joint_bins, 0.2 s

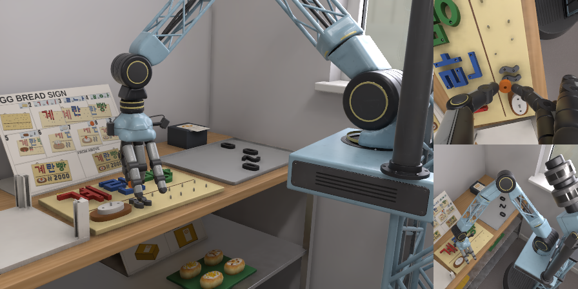R joints 6 42 46 114 -44 44 -90, 581 290 87, 0 -1 -100, -91 41 0, 24, tips 0 -26 176, 30 115 165, 0 21 178, -30 111 167. Torso joints 532. Camera -266 1140 490, 55 -80 -25, -82 -58 3

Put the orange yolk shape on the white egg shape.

114 133 129 119 127 133 130 15 128 128 128 128 128 128 128 128 128 128 128 128 128
